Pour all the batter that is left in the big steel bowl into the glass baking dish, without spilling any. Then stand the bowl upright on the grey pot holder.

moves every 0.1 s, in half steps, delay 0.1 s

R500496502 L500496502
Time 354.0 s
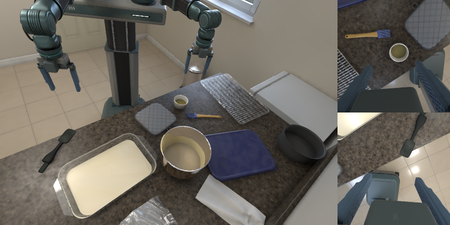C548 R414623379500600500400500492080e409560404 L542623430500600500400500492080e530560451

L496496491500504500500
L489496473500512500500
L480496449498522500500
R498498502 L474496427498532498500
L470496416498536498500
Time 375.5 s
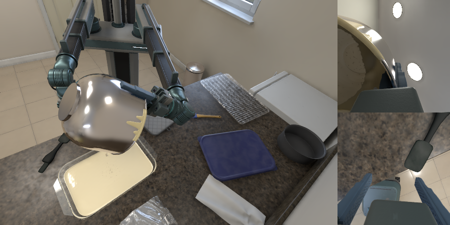C548 R414671379500600500400500492080e409608404 L475570334425439474558421520003e516608375

L503484505496500507500
L503484505496500507500
L503484505496500507500
L503484505498500508500
L503484505498500508500
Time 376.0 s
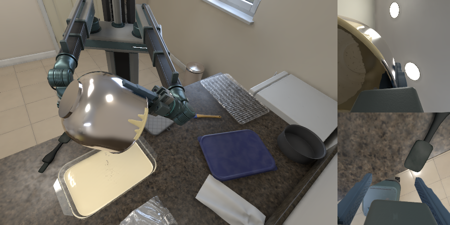C548 R414671379500600500400500492080e409608404 L476569334427437474560423521003e516608375

L503484507496500507500
L503484505496500507500
L505484505496500507500
L505484505496500507500
L503484505496500507500
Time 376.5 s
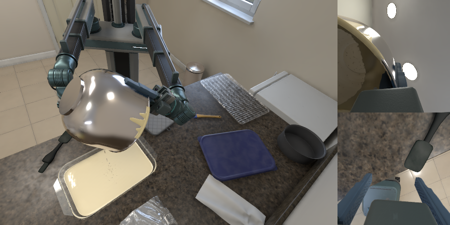C548 R414671379500600500400500492080e409608404 L477568335429435475562424522003e516608375

L501484504498500508500
L503484505498500508500
L503484507496500507500
L503484505496500507500
L503484505496500507500
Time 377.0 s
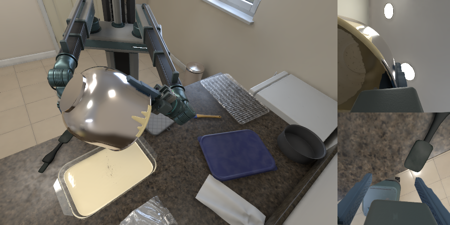C548 R414671379500600500400500492080e409608404 L478566335431432475564426522003e517608375

L503486505496500507500
L503486507496500507500
L505484505
L505484505496500507500
L503484505496500507500
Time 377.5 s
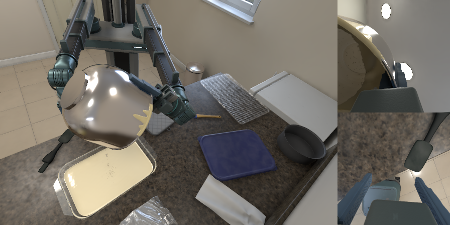C548 R414671379500600500400500492080e409608404 L480565336432431476565428523003e517608375

L501486504498500508500
L501486504498500508500
L503484507496500507500
L505484507496500507500
L505486505496500507500
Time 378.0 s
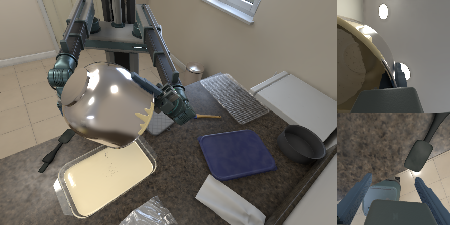C548 R414671379500600500400500492080e409608404 L481564336434429477567430524003e517608375

L503486505496500507500
L503486505496500507500
L501484504498500508500
L503484505498500508500
L503486505496500507500
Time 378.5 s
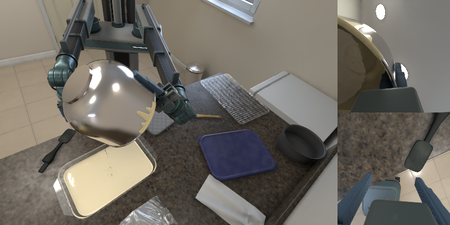C548 R414671379500600500400500492080e409608404 L482563336436427477569432524003e517608376

L503486505496500507500
L503486505496500507500
L503486507496500507500
L503486507496500507500
hold
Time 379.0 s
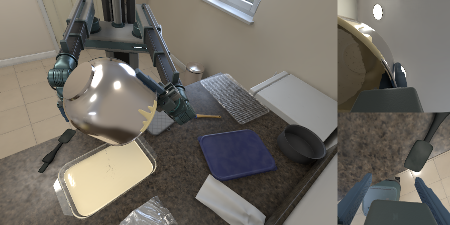C548 R414671379500600500400500492080e409608404 L483562337437425478570433525003e517608375

hold
hold
hold
hold
L490498500500500500500
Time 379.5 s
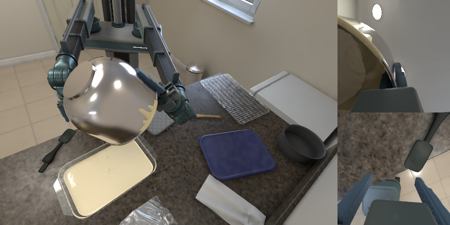C548 R414671379500600500400500492080e409608404 L483562337438425478571434525003e517608375

L478508496503500495500
L465520491505500487500
L456532487506500481500
L446542483509500475500
L440548482509500473500
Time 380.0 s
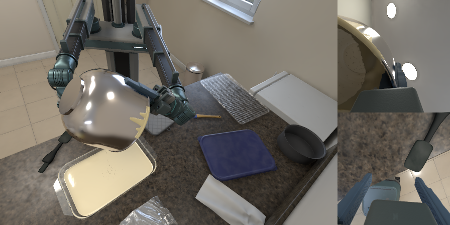C548 R414671379500600500400500492080e409608404 L474571334425440473557420520003e516608375

L436552481509500473500
L436556481510500471500
L435560481510500471500
L435562481510500471500
L435562481510500471500
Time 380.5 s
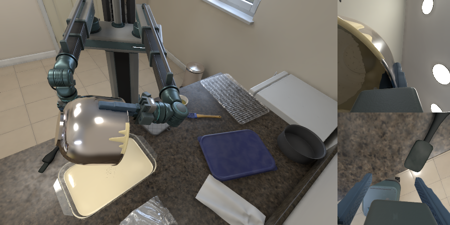C548 R414671379500600500400500492080e409608405 L457589328411468468530405511003e509608373

L437564479510500471500
L435566479510500471500
L436568481510500471500
L444568485512500472500
L450568486512500472500
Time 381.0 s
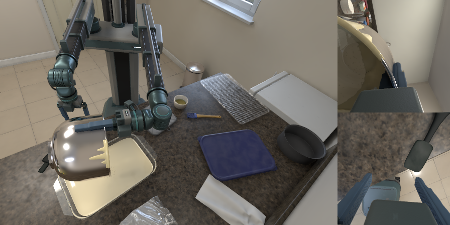C548 R414671379500600500400500492080e409608405 L441609322406500467500400500003e498608368

L454570487510500469500
L454568487510500469500
L460562488509500473500
L465554491509500475500
L476542495506500481500
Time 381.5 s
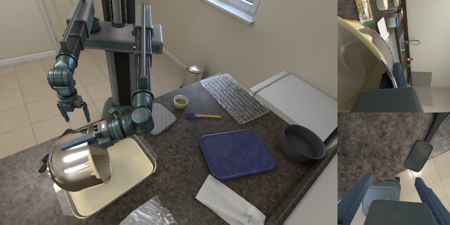C548 R414671379500600500400500492080e409608405 L430627318410530468472404490003e486608363

L482528496505500487500
L492512500
L498500502500500498500
hold
hold
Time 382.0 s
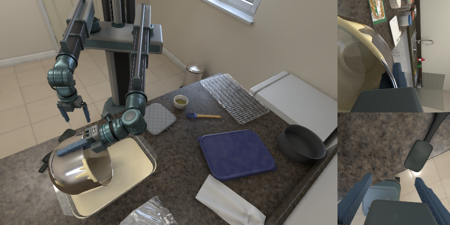C548 R414671379500600500400500492080e409608405 L428632317412537469465407488003e482608362

L501496504500500500500
hold
R500494502 L501492504
R500486502e500490498 L500484502500500500500e501490496
R500470502e500476498 L500470502e501476496
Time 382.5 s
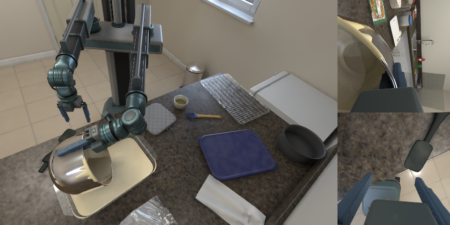C548 R414670379500600500400500492080e409607404 L428631317412537469465407487003e482607362

R500454502e500462498 L499452504e500462498
R499440504e500454498 L501438504e502454498
R499436504e500454498 L501434504e504454499
R500436502e500454498 L502438502e502454498
R500438502e501454496 L500442502e500454498
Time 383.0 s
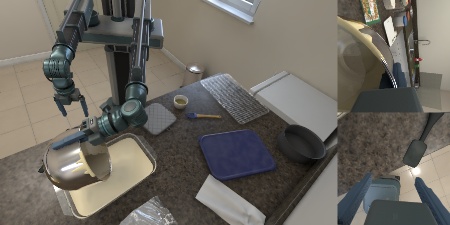C548 R414659379500600500400500492080e409596405 L428619317412536469467407488003e483596362

R500438502e500454498 L500444502e501454496
R500438502e500454498 L499446504e500454498
R502448502e500454498 L499454504e498454498
R501464504e500468498 L499468504e497468495
hold
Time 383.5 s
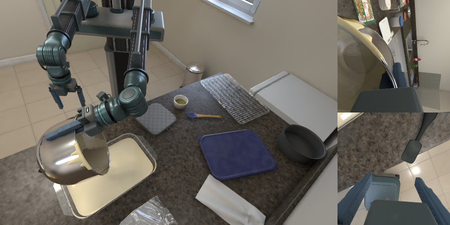C548 R414647379500600500400500492080e409584405 L428608317413537469465407487003e482584362

hold
L502496502
R500496502
hold
hold
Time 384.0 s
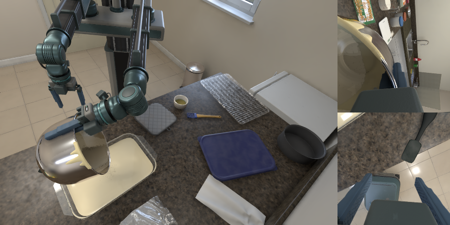C548 R414647379500600500400500492080e409584405 L428608317412537469465407487003e482584362

hold
hold
hold
hold
hold
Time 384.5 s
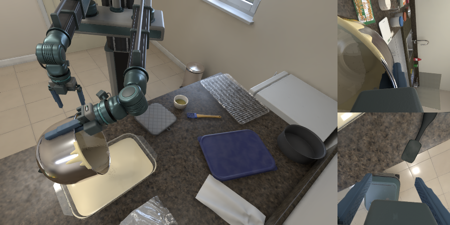C548 R414647379500600500400500492080e409584405 L428608317412537469465407487003e482584362

L496506501501500494500
L490518500505500487500
L484532497506500481500
L482544496509500475500
L484552499510500469500
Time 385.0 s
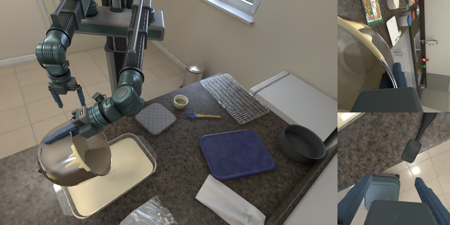C548 R414647379500600500400500492080e409584405 L426614317417547470456412484003e479584361

L493556503513500468500
L518554514513500466500
L540552526511500466500
L557550542511500464500
L559546553513500464500
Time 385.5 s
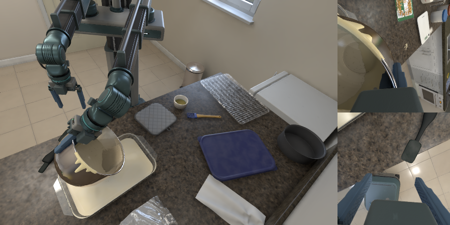C548 R414647379500600500400500492080e409584405 L431631321437574477430433475003e472584360

L563542562513500464500
L565536570513500464500
L567530581513500466500
L564524586511500467500
L561520590510500469500
